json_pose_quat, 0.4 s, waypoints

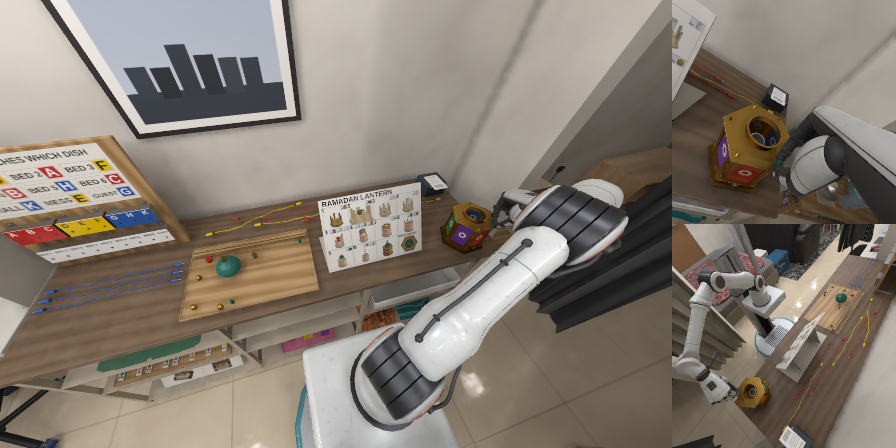R 432 -636 947, 10 -1 -100, 98 -18 10, 0, tips 21 51 176, 25 79 178, 9 64 89, -14 61 80, -31 59 73. Base. Head -15 48. Camera 16 134 1597, 65 -17 -74, -26 -97 0
{"arm": {"position": [0.432, -0.636, 0.947], "rotation": [0.036, 0.766, 0.641, 0.033], "gripper": 0.000, "thumb": [0.021, 0.051, 0.176], "index": [0.025, 0.079, 0.178], "middle": [0.009, 0.064, 0.089], "ring": [-0.014, 0.061, 0.080], "little": [-0.031, 0.059, 0.073]}, "base": [0.000, 0.000, 0.000], "head": [-0.260, 0.837]}

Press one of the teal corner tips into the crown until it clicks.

{"arm": {"position": [0.431, -0.635, 0.938], "rotation": [0.035, 0.766, 0.641, 0.032], "thumb": [0.025, 0.078, 0.166], "index": [0.028, 0.051, 0.166], "ring": [-0.014, 0.062, 0.079], "little": [-0.031, 0.059, 0.072]}, "head": [-0.261, 0.837]}
